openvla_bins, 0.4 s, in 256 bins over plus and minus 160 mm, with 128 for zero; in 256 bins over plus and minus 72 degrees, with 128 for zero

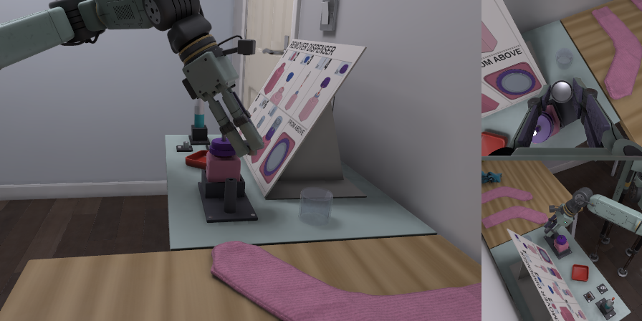R 14 -37 654, 50 85 13, -26 29 -92, 38. Camera 293, 4 -95 -31

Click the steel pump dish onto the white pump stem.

116 98 151 129 123 126 61
